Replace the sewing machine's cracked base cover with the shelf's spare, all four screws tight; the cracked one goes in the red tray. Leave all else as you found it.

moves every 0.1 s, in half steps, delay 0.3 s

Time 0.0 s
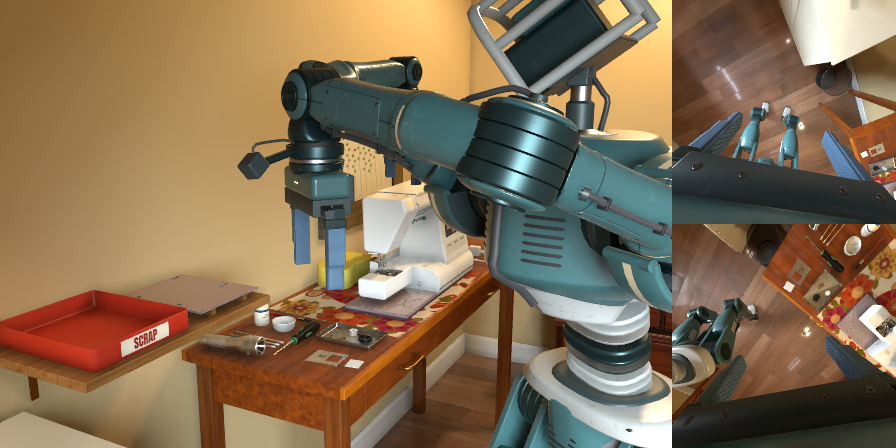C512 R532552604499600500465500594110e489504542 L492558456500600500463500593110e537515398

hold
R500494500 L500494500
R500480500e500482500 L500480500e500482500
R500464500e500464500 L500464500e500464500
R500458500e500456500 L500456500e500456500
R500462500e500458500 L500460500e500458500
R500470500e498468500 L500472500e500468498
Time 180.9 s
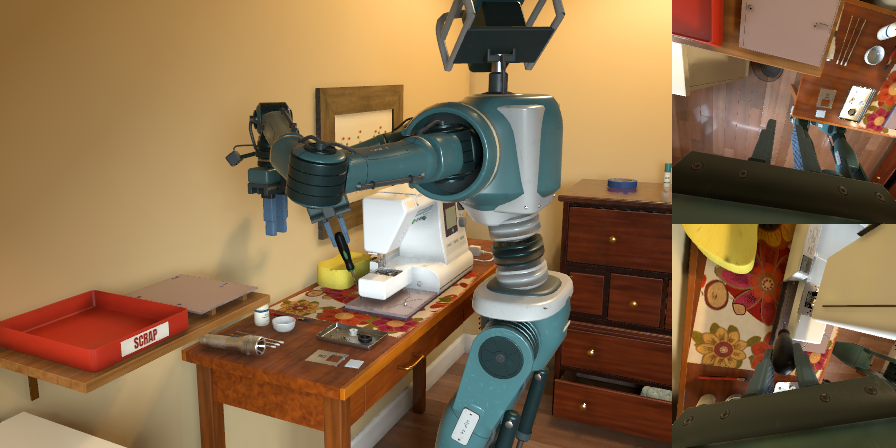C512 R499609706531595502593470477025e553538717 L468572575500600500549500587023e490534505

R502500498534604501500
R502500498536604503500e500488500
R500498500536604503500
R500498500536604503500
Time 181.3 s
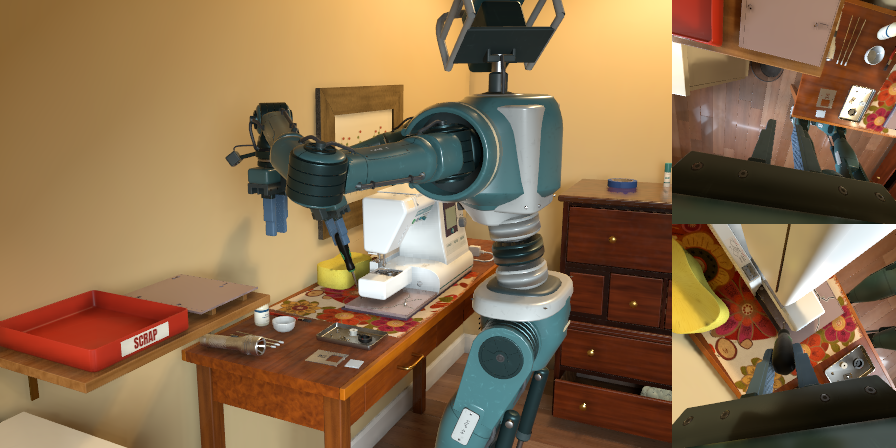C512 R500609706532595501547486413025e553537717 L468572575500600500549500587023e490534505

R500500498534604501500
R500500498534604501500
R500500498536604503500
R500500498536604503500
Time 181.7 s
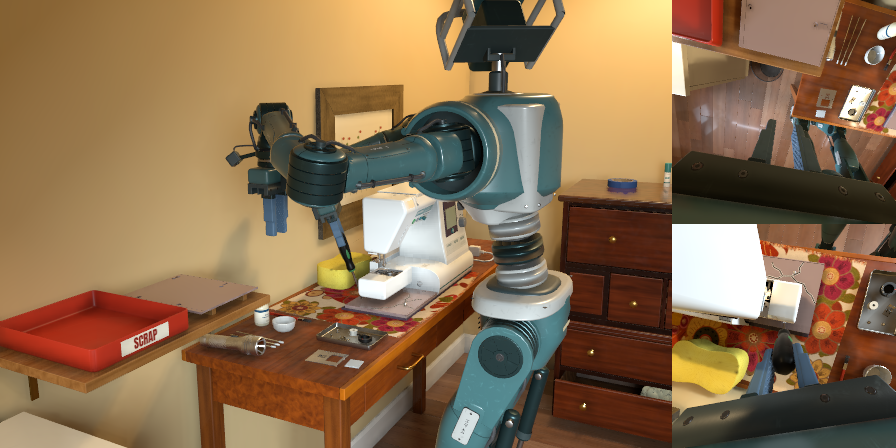C512 R500609706531595502471511405025e553536717 L468572575500600500549500587023e490534505

R500500500534604501500
R498500500534604501500e498488496
R498498500536604503500
R498498500536604503500
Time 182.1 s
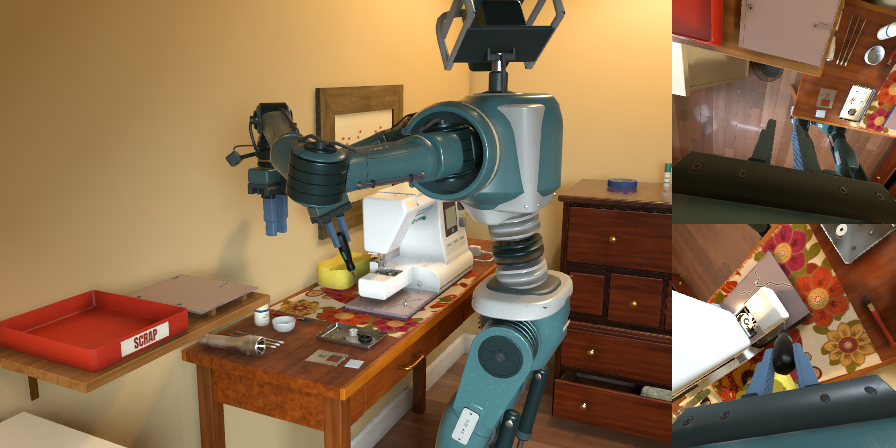C512 R500609705531595502414529458025e553535717 L468572575500600500549500587023e490534505

R500500500534604501500
R500500500534606501500
R500500500536604501500
R500500500534596501500
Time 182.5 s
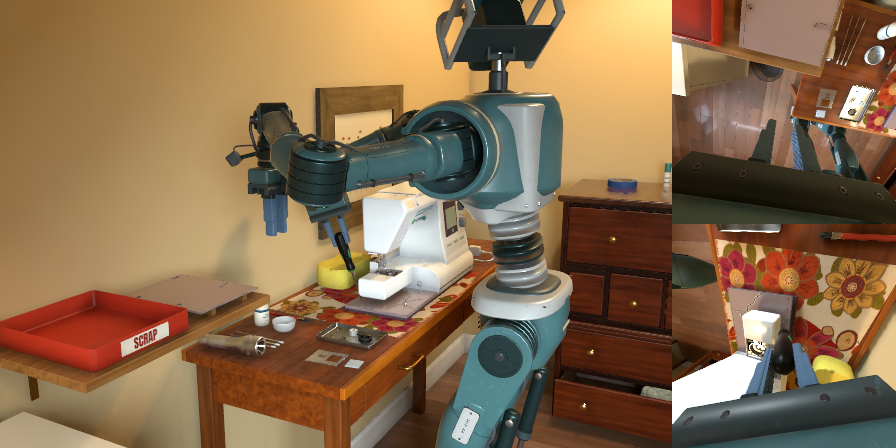C512 R499609705531595502409529529025e552533716 L468572575500600500549500587023e490533505

R500500500520560502500
R500500500506522501500
hold
hold
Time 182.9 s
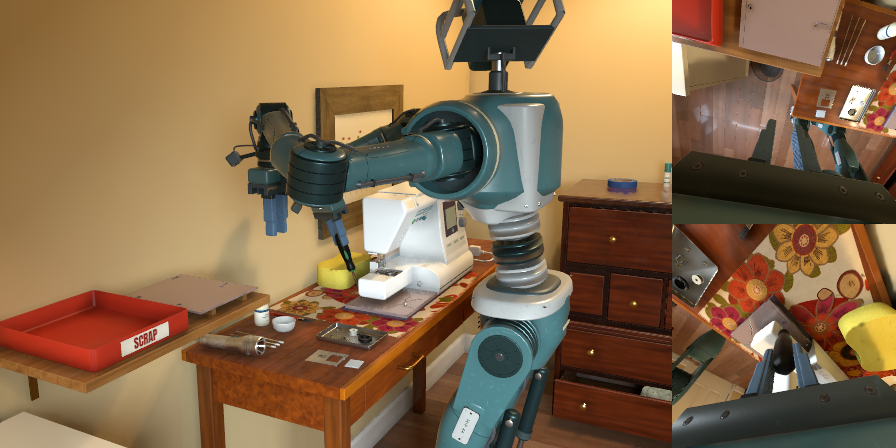C512 R499610705532595502453514587025e551532716 L468572575500600500549500587023e490533505

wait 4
R500502500
R502506500
hold
R502504500500502500500
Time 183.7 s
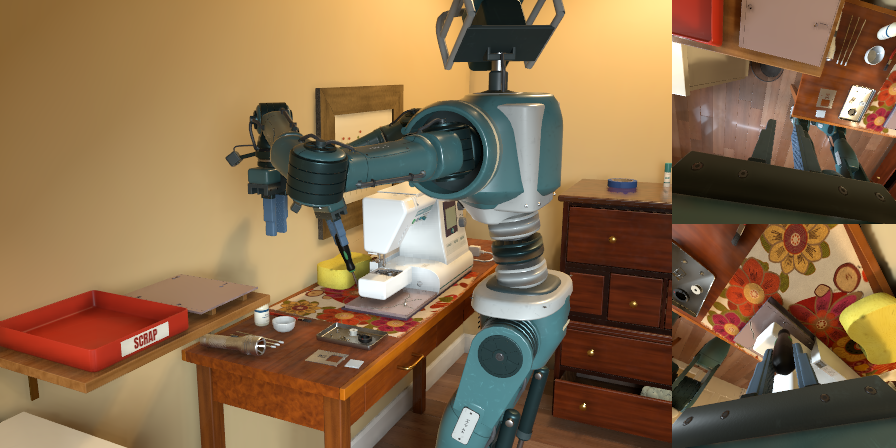C512 R499610705531595502456513589025e552532716 L468572575500600500549500587023e490533505

hold
hold
R500504500486456499500
R500504500470412499500
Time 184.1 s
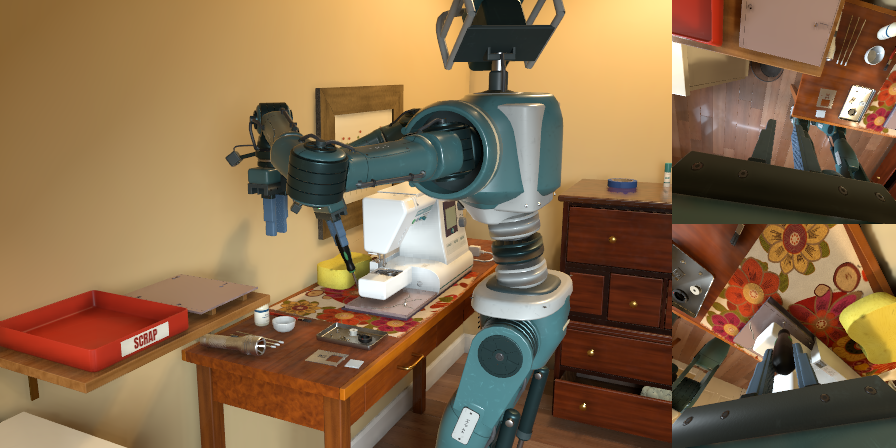C512 R500610705531595502457513589025e551532716 L468572575500600500549500587023e490533505

R500504500464396497500
R500504500464396499500
R500504500464396499500
R502504500464396499500
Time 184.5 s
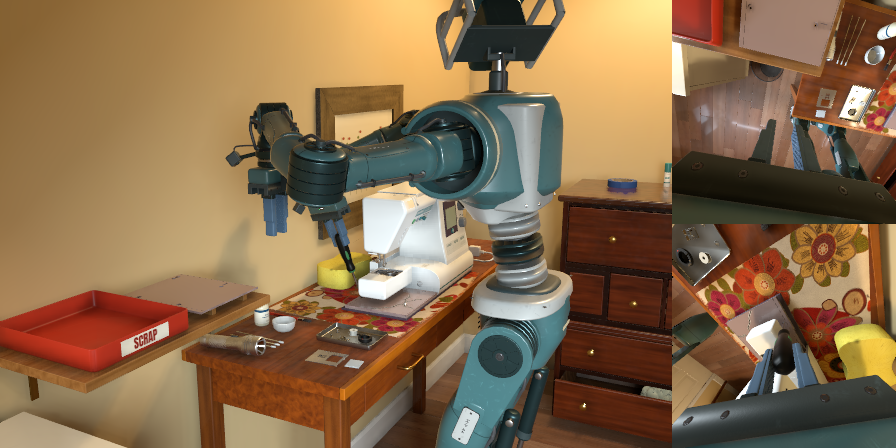C512 R499610705532595502420526553025e551533716 L468572575500600500549500587023e490533505

R502504500464396499500
R502504502464396499500
R502504502464394499500
R502504502464394499500e504500504
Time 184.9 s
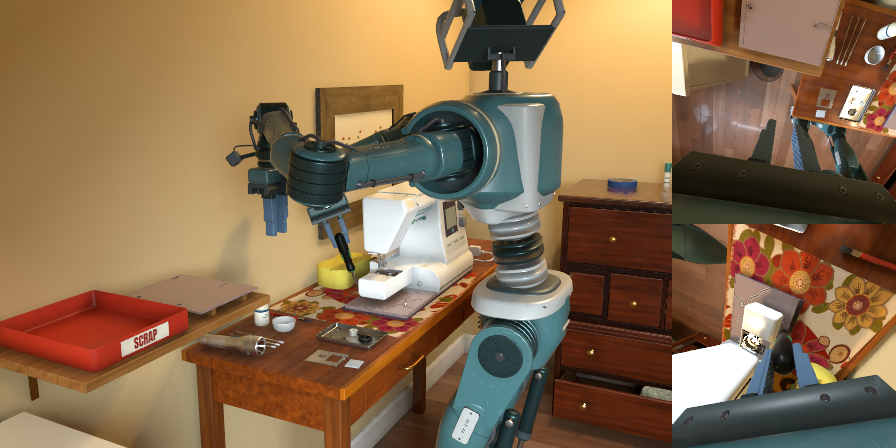C512 R499610705532595502407532484025e552535716 L468572575500600500549500587023e490533505

R500504502464396499500
R500504502464396499500
R500504502464396499500
R500504502464396499500
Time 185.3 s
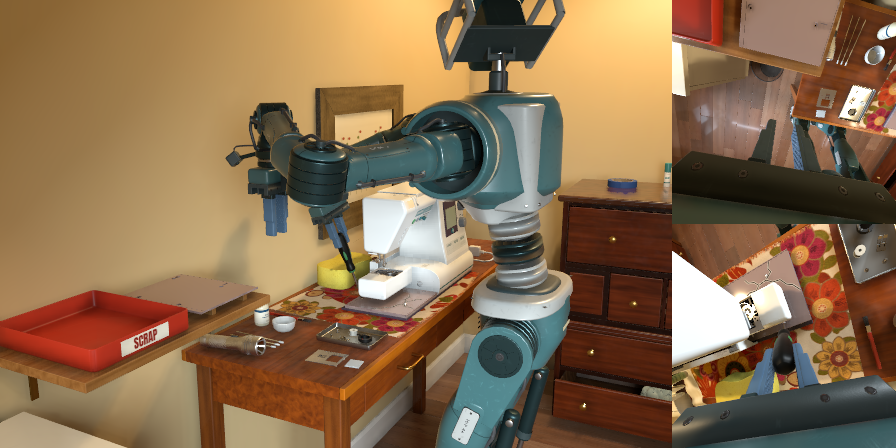C512 R500610705532595502448519416025e552535717 L468572575500600500549500587023e490534505

R500504502464396499500
R500504502464396499500
R500504502464396499500
R498504502464396499500
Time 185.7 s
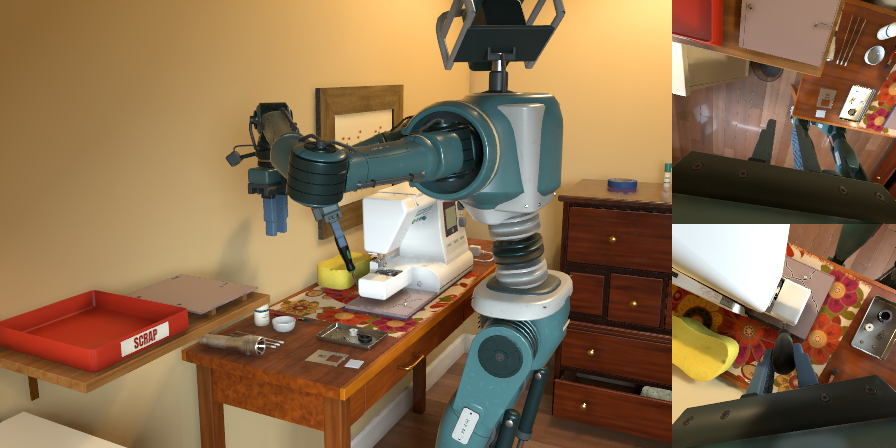C512 R500610706532595502533491406025e553537717 L468572575500600500549500587023e490534505

R498504502464396499500
R498504502464396499500
R500504500464396499500
R500504500464396499500
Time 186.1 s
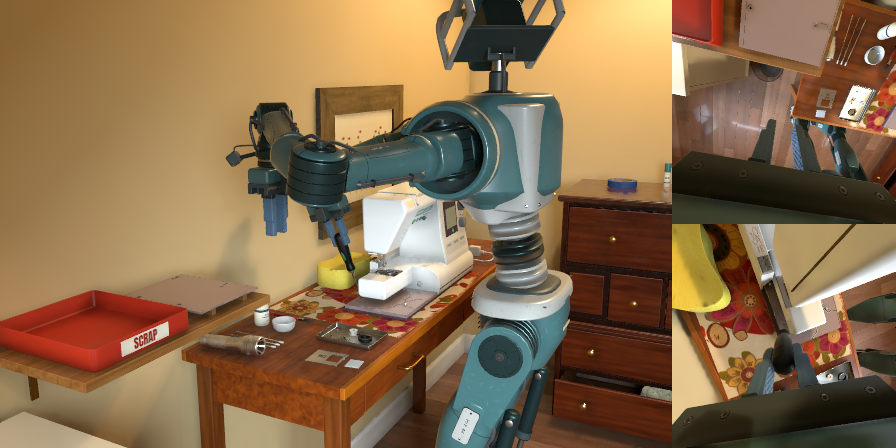C512 R499610706532595502588471462025e553538717 L468572575500600500549500587023e490534505

R500504500464396499500
R498504500464396499500
R498504500464396499500
R498504500464396499500e500498500
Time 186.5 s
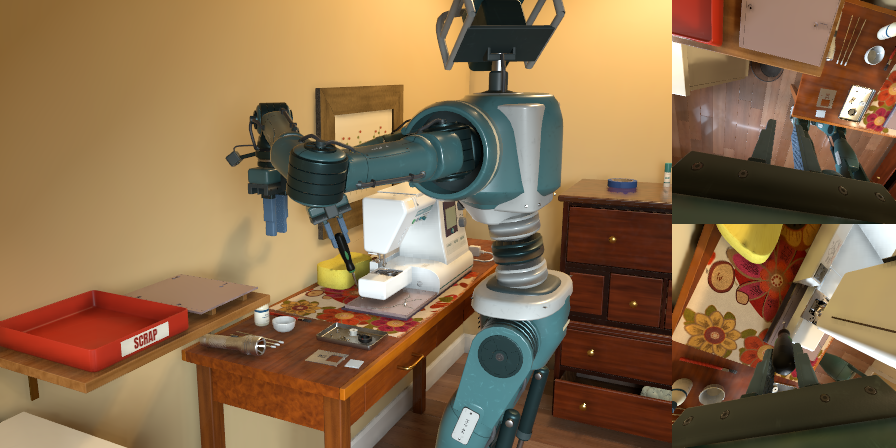C512 R499610706532595502585470542025e553539717 L468572575500600500549500587023e490534505

R500504500464396499500
R500504500466404501500
R500500500478440502500
R498496500494486503500
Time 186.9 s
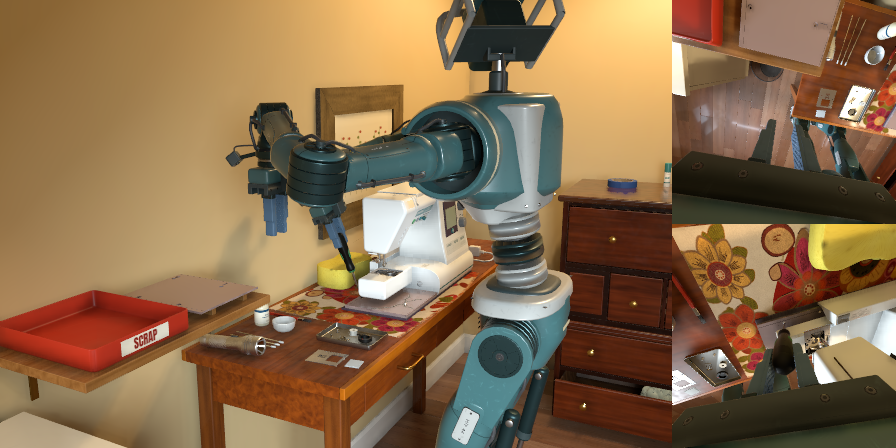C512 R499610706532595502528489595025e553539716 L468572575500600500549500587023e490534505

R498496500514540503500
R498498500528582501500
R500498500534600503500
R500498502536604503500
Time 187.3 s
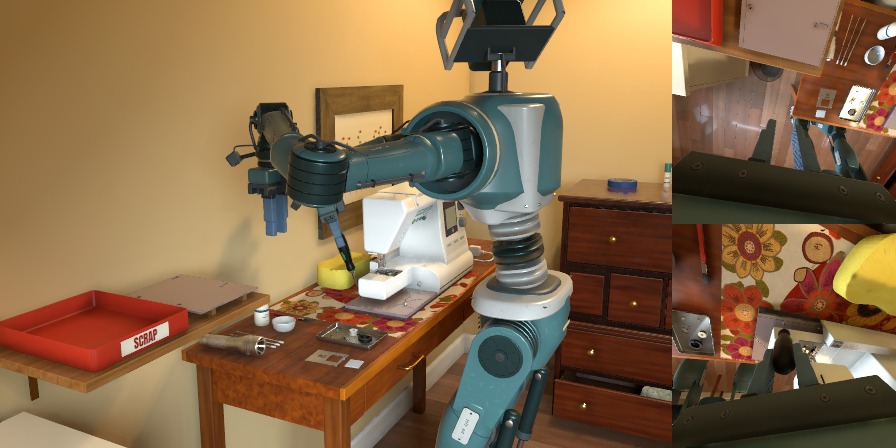C512 R499609706532595502515493599025e553539717 L468572575500600500549500587023e490534505

R500498502534604503500
R500500500534604503500
R502500500534604501500e500488500
R502500500534604501500
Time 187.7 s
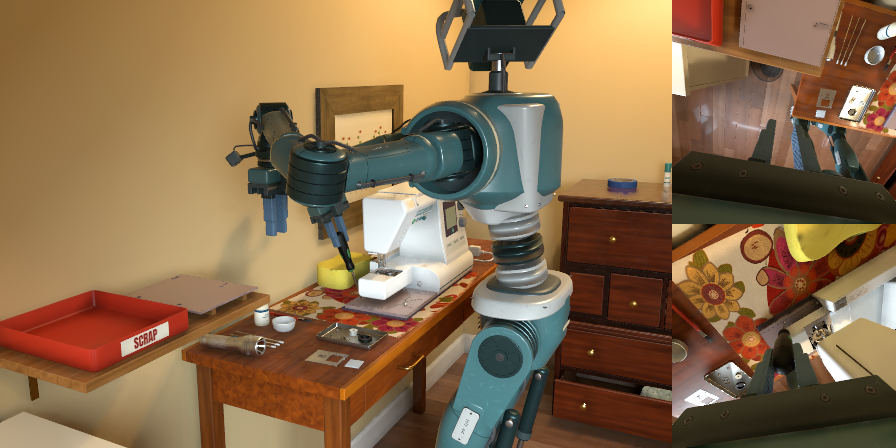C512 R499609706531595502578473556025e553539717 L468572575500600500549500587023e490534505

R502500500536604501500
R502500500536604501500
R502500500536604503500
R500498498536604503500
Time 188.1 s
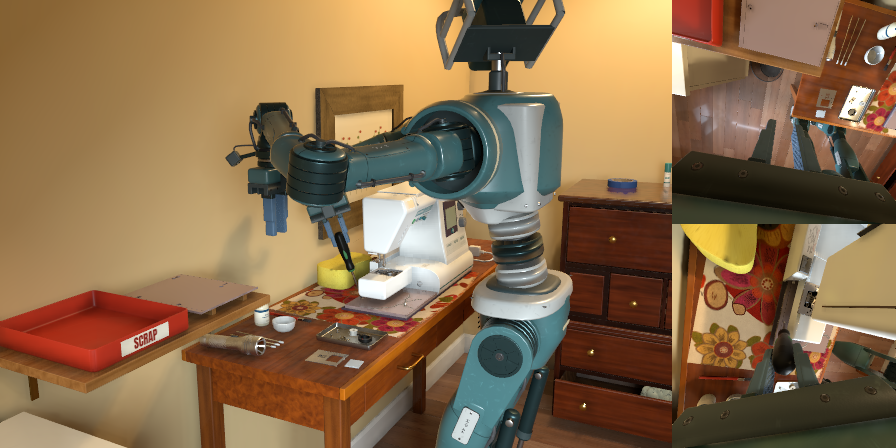C512 R499609706531595501594469487025e553537717 L468572575500600500549500587023e490533505

R500498500534604503500
R500500500534604503500
R502500500536604501500
R500500498536604501500
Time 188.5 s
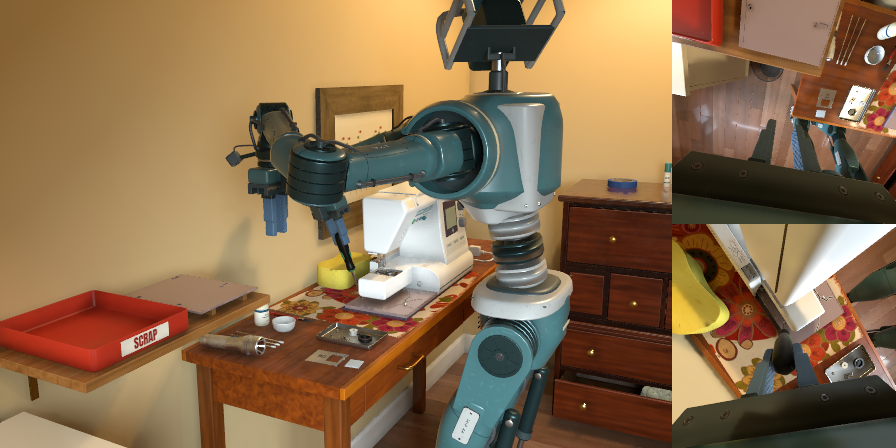C512 R500609706531595502547486413025e553537717 L468572575500600500549500587023e490533505

R500500498536604501500
R500498500534604503500e498490500
R500498500534604503500
R500500498536604503500
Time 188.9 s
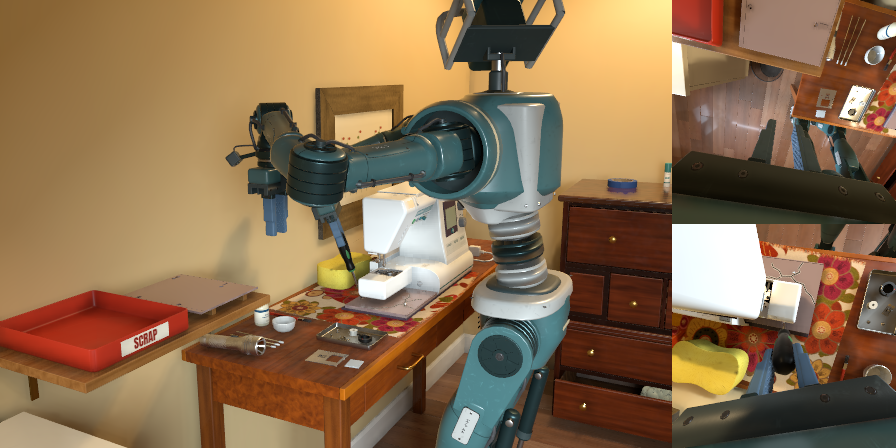C512 R500609706532595502480508402025e553536717 L468572575500600500549500587023e490533505

R500500498536604501500
R500500498534604501500
R498500500534604503500
R498500500536604503500
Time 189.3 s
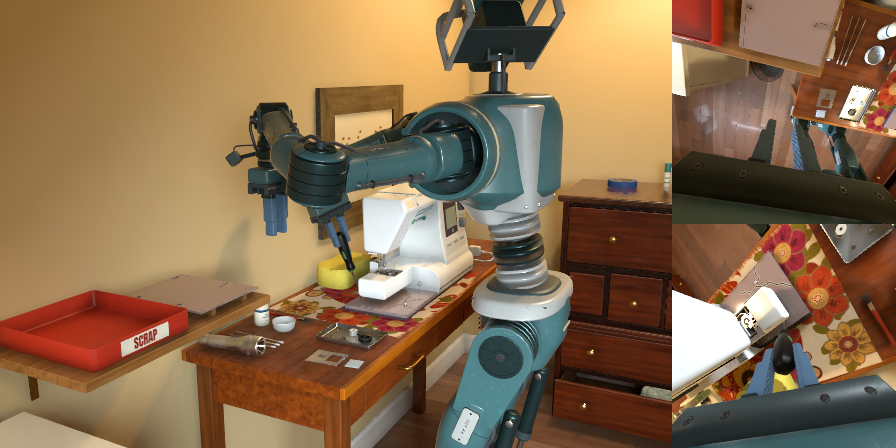C512 R500609705531595502414529459025e552534717 L468572575500600500549500587023e490534505

R500500500536604501500e496486496
R500500500534604501500
R498498500534604503500
R500500500532596501500
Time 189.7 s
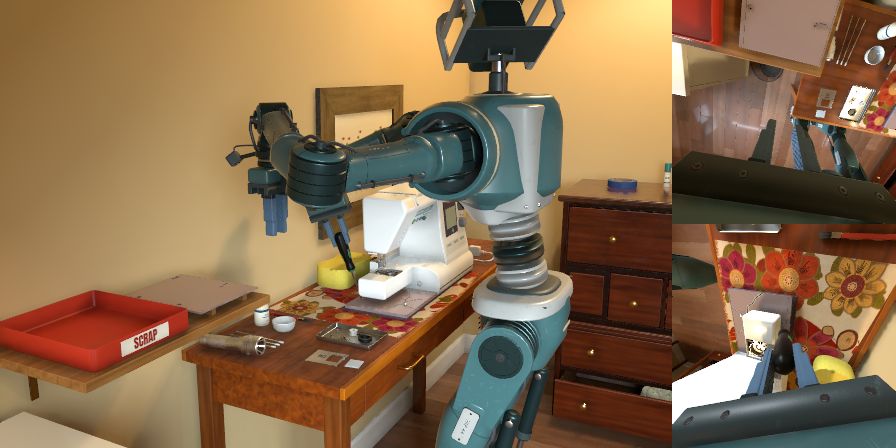C512 R499609705531595502409529530025e552534717 L468572575500600500549500587023e490534505

R502504500520560500500
R502506502508522499500
R502506500
R502504500500500500500
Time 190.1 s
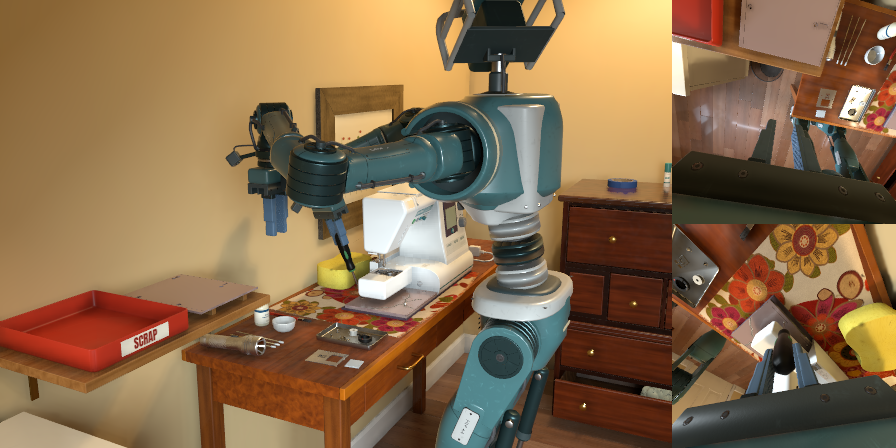C512 R499609705532595501453514587025e551531716 L468572575500600500549500587023e490534505

hold
hold
R500504500484456499500
R500504500470412499500
R500504500464396499500
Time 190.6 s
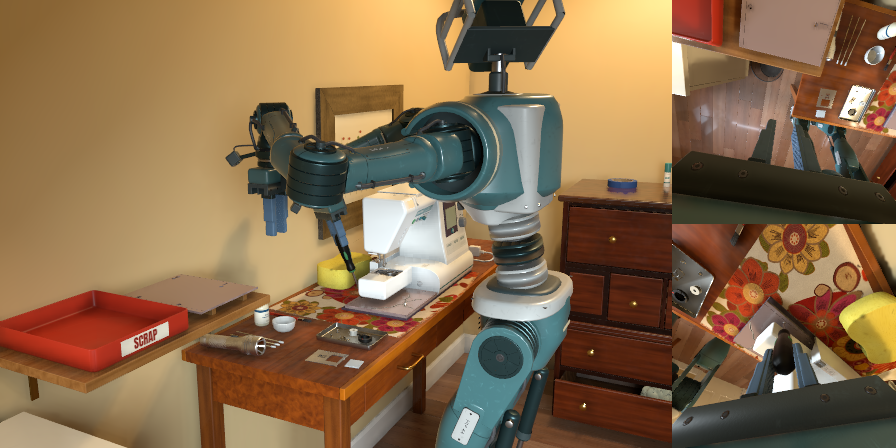C512 R499610705532595502457513589025e551531716 L468572575500600500549500587023e490534505

R500504500464394499500
R500504500464394499500
R502504500464394499500
R502504500464394499500
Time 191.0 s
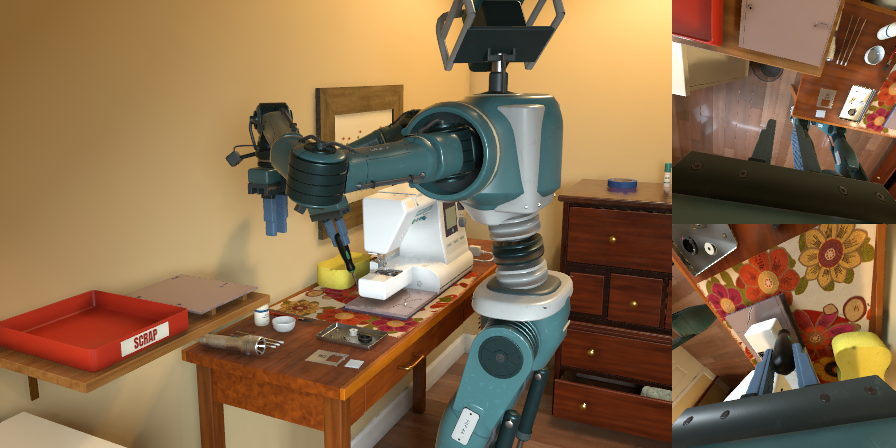C512 R499610705532595502415528545025e551533716 L468572575500600500549500587023e490534505

R502504502464394499500
R500504502464394499500
R500504502464396499500
R500504502464396499500
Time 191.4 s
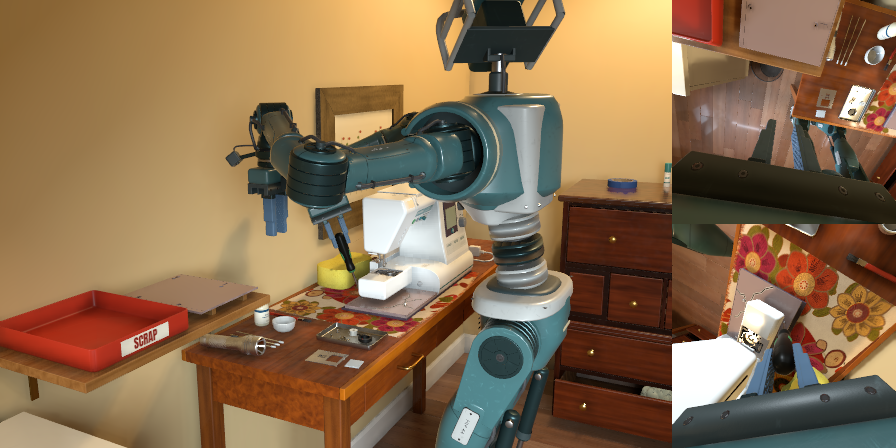C512 R500610705532595502412531464025e552535716 L468572575500600500549500587023e490534505

R500504502464394499500
R500504502462394499500e506502503
R500504502462394499500
R500504502464394499500
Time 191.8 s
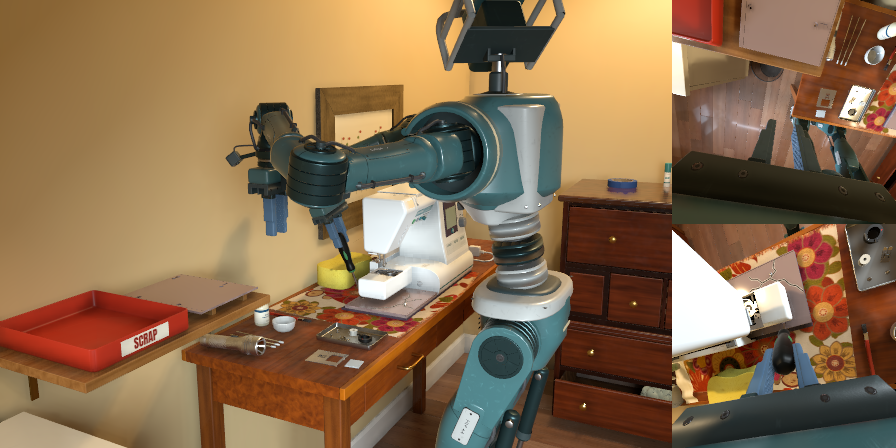C512 R500610705532595502465514407025e552537717 L468572575500600500549500587023e490534505

R500504502464396499500
R500504502464396499500
R500504502464396499500
R500504502464394499500
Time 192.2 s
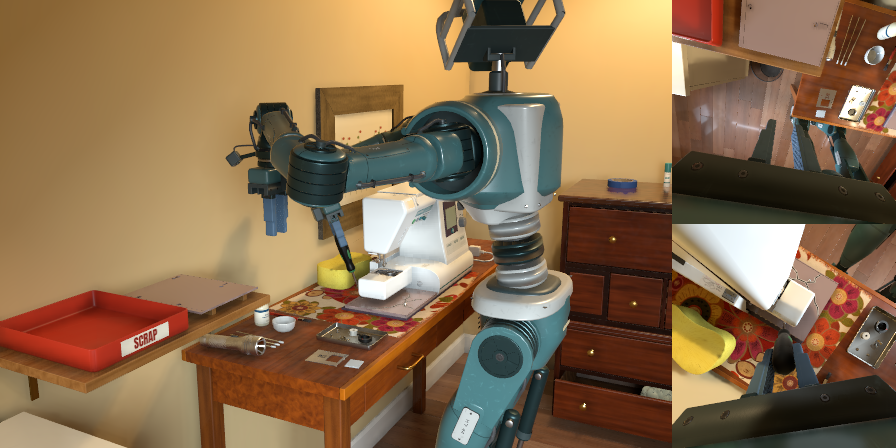C512 R500610706532595502533491406025e552537717 L468572575500600500549500587023e490534505

R498504502464394499500
R498504502464396499500
R498504500464396499500
R498504500464394499500
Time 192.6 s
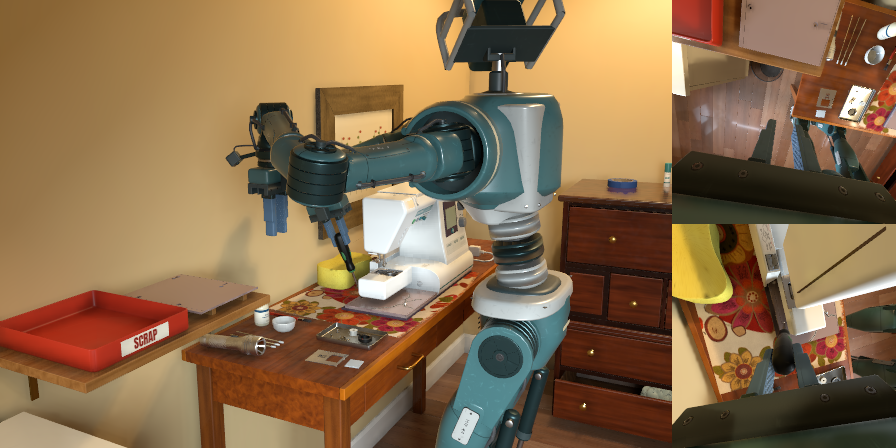C512 R500610706532595502588471462025e553538717 L468572575500600500549500587023e490534505

R498504500464394499500
R500504500464396499500e502498502
R500504500464396501500
R500504500464396499500
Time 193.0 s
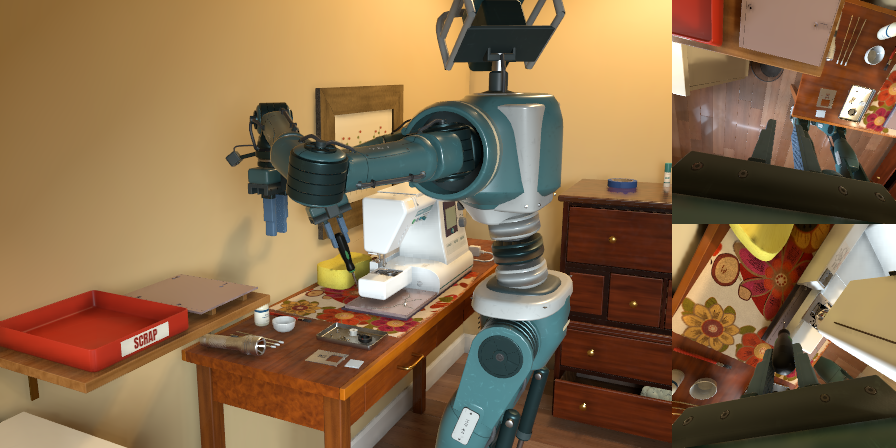C512 R499610706532595502581471552025e553539717 L468572575500600500549500587023e490534505

R498504500466402499500
R500500500480438500500
R500496500496486502500
R500496502514540503500
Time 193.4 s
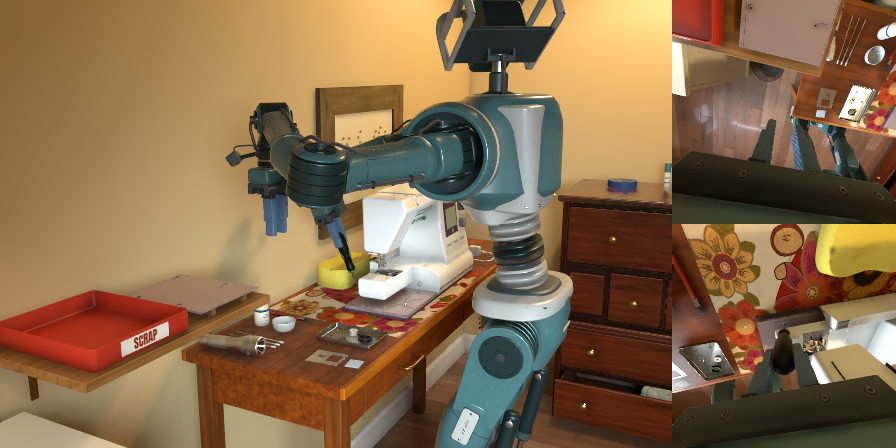C512 R499610706532595502519492598025e553540717 L468572575500600500549500587023e490534505

R498496500528582501500
R498498500534600501500
R500498500536604503500
R502500502536604503500
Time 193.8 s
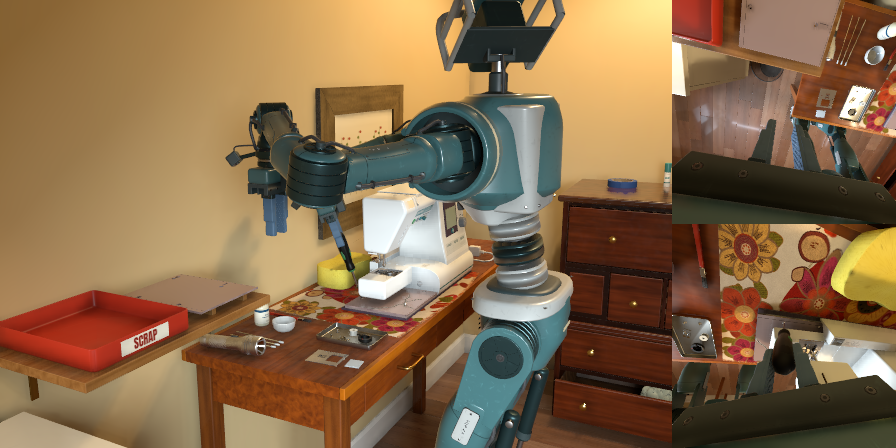C512 R499609706532595502523491597025e553539717 L468572575500600500549500587023e490534505

R502500502534604503500e502490502
R500500500534604503500
R500500500534604501500
R502500500534604501500
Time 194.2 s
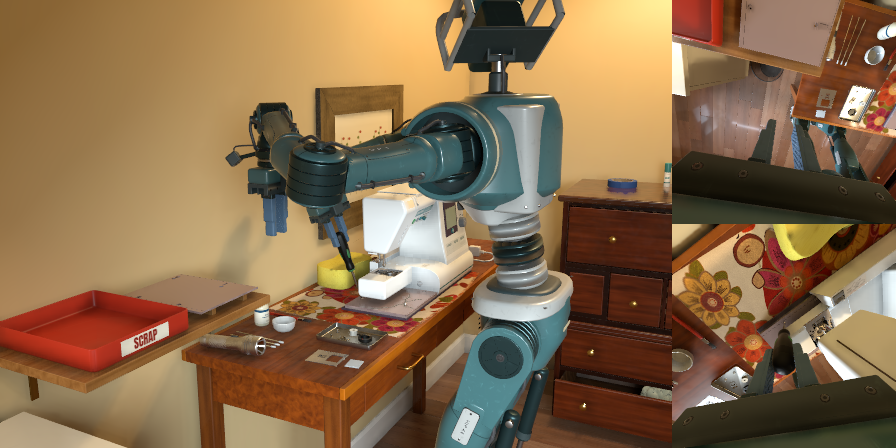C512 R499609706531595502583471548025e553538717 L468572575500600500549500587023e490534505

R502498500536604503500
R502498500536604503500
R502500498534604501500
R502500498534604501500
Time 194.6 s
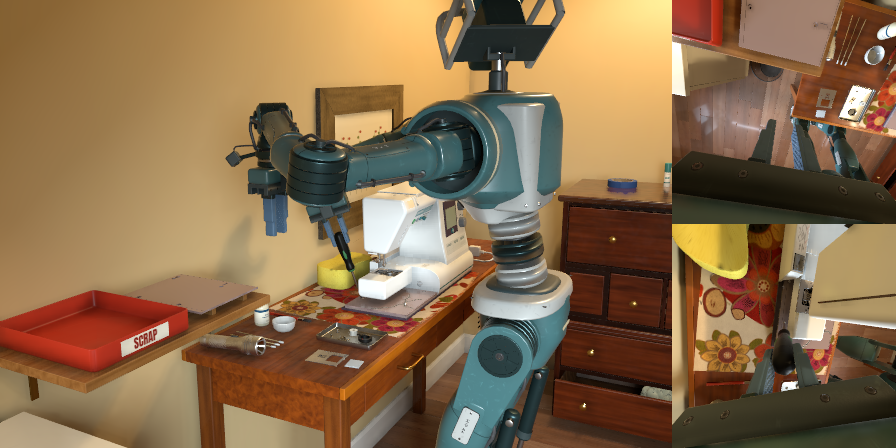C512 R499609706531595501590471467025e553537717 L468572575500600500549500587023e490533505

R500500498536604501500e500488498
R500498500536604503500
R500498500536604503500
R500500498534604501500
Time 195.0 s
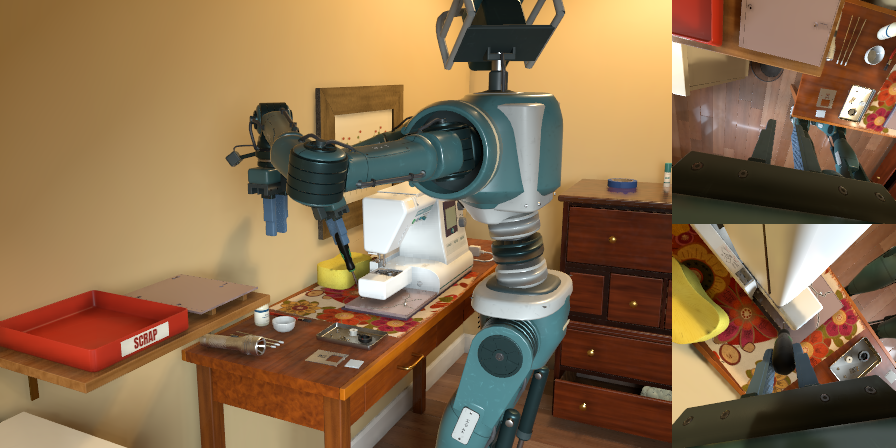C512 R500609706532595501547486413025e553537717 L468572575500600500549500587023e490533505

R500500498534604501500
R500500498536604503500
R500500500536604503500
R500500500536604501500
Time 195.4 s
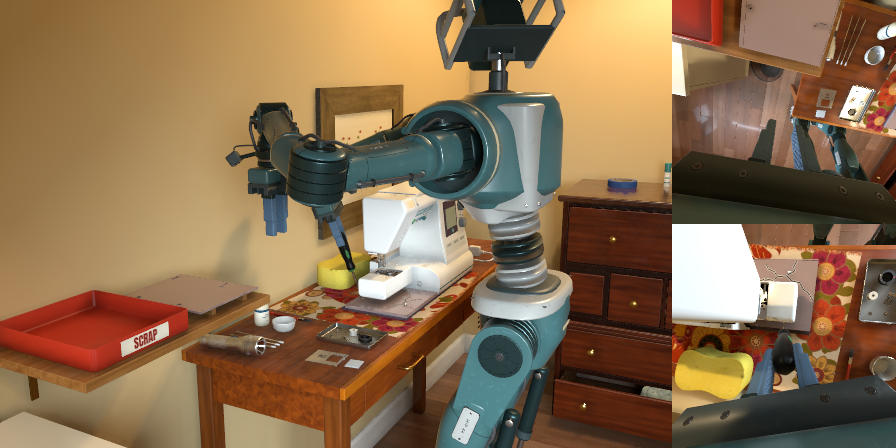C512 R500609706532595501462514409025e553535717 L468572575500600500549500587023e490533505

R498500500534604501500
R498498500534604503500e496488496 Le498500500
R500498500536604503500
R500500500536604501500
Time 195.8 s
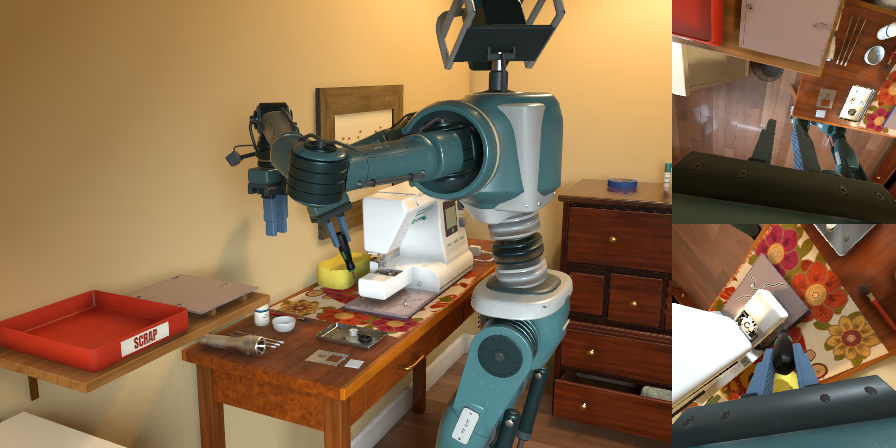C512 R500609705531595502414529459025e553534717 L468572575500600500549500587023e490533505

R500500500534604501500
R498500500534604503500
R500500500532596501500
R502504500520560500500
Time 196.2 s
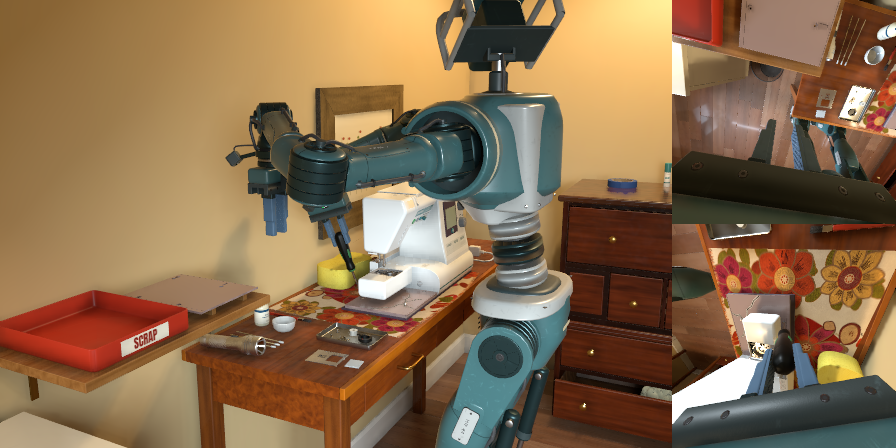C512 R500609705532595502417527548025e552532716 L468572575500600500549500587023e490533505

R502506500508522499500
R502504500502504500500
R502504500
hold
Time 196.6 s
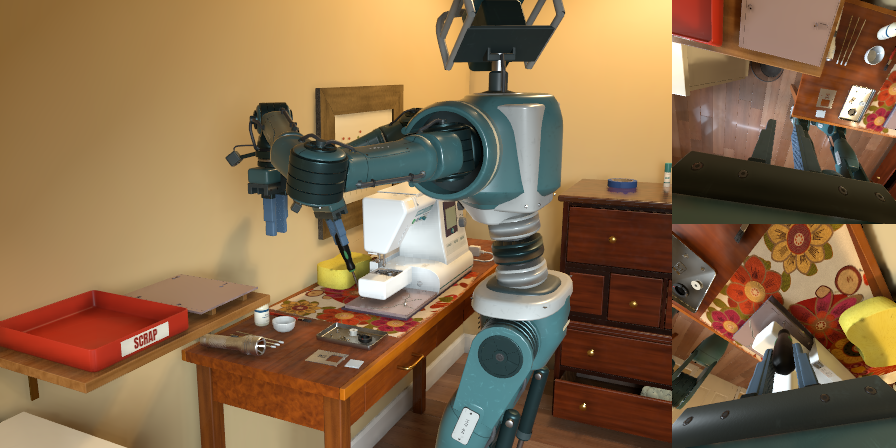C512 R499610705531595502456513589025e551532716 L468572575500600500549500587023e490533505

hold
R500504500484456499500
R500504500470412499500
R500504500464396499500
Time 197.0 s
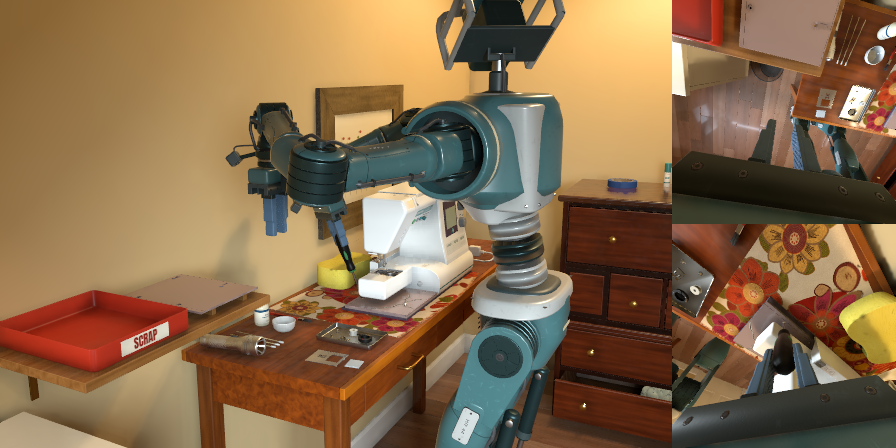C512 R500610705531595502457513589025e551532716 L468572575500600500549500587023e490533505

R500504500464394499500
R500504500464394499500
R502504500464394499500
R502504500464394499500
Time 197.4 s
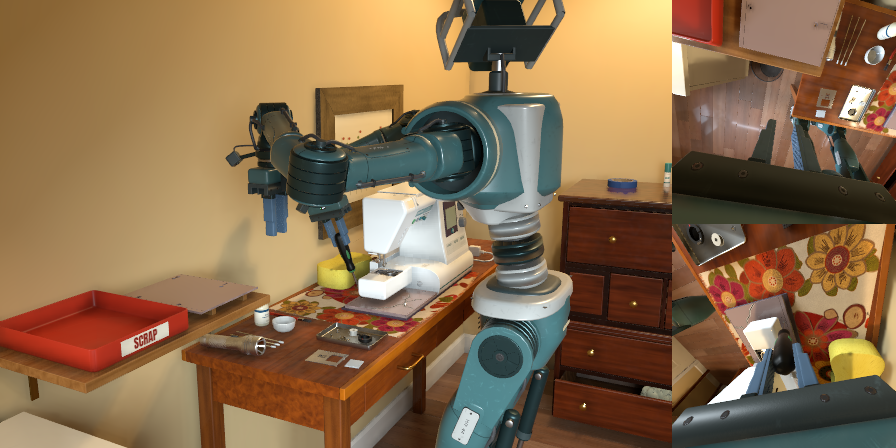C512 R499610705532595502415528545025e552533716 L468572575500600500549500587023e490533505

R500504502464394499500
R500504502464394499500e502498502
R500504502464394499500
R500504502464394499500
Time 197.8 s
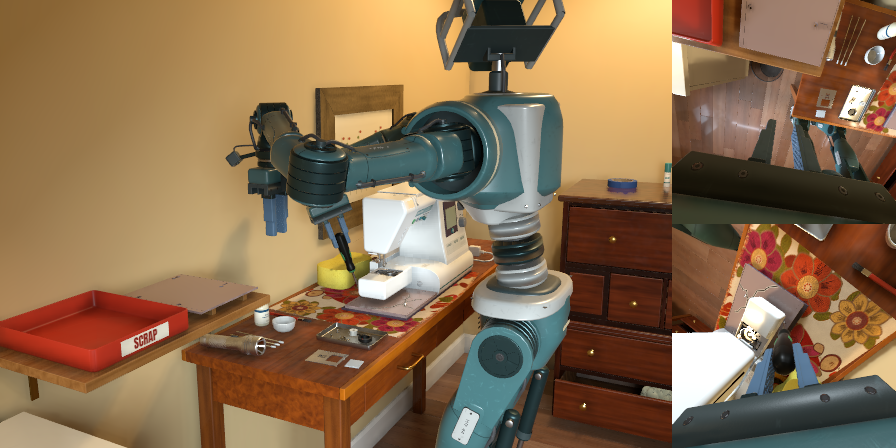C512 R500610705532595502412531464025e552535716 L468572575500600500549500587023e490533505

R500504502464394499500
R500504502464396499500
R500504502464394499500
R500504502462394499500
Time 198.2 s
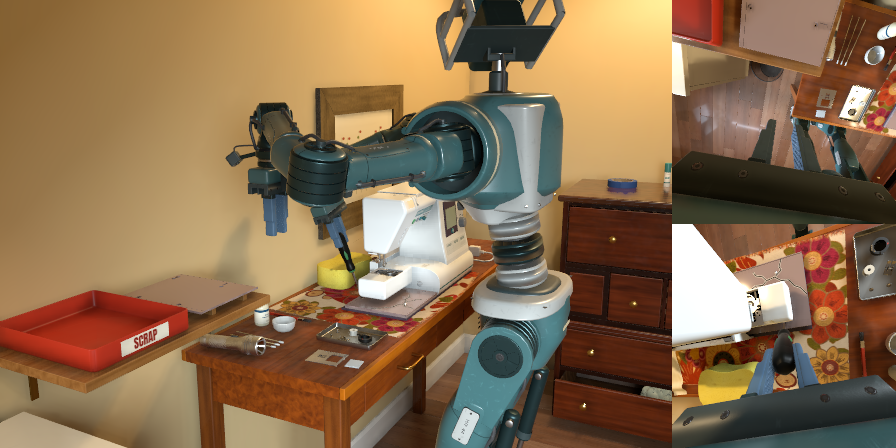C512 R500610706532595502466514407025e552535716 L468572575500600500549500587023e490533505

R500504504462394499500
R500504502464396499500
R500504502464396499500
R498504502464394499500
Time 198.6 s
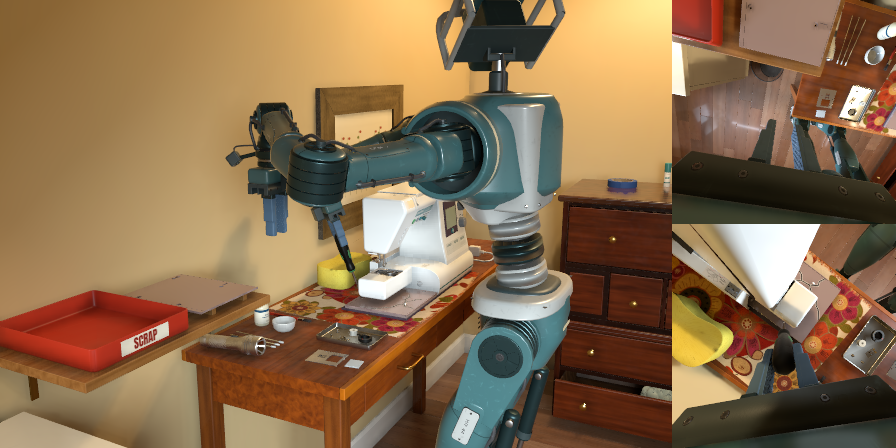C512 R500610706532595502551484415025e553537717 L468572575500600500549500587023e490533505

R498504502464394499500
R498504500464396499500
R498504500464396499500
R500504500464394499500
